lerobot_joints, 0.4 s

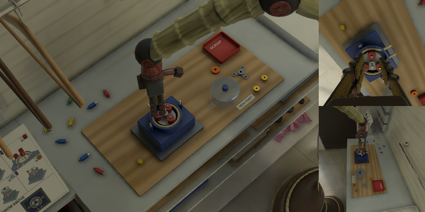R joints -32 44 22 68 -1 47 -18, 630 380 179, 0 -1 -100, 77 -64 0, 35. Torso joints 327. Camera -20 1000 1563, 39 -38 -84, -76 -64 -7
{"j1.pos": -32.5, "j2.pos": 43.6, "j3.pos": 22.1, "j4.pos": 67.5, "j5.pos": -0.5, "j6.pos": 46.8, "j7.pos": -17.7, "grip.pos": 27, "t1.pos": 326.7}

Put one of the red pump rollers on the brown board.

{"j1.pos": -32.3, "j2.pos": 45.2, "j3.pos": 22.5, "j4.pos": 66.7, "j5.pos": 0.2, "j6.pos": 45.7, "j7.pos": -18.8, "grip.pos": 27, "t1.pos": 326.6}
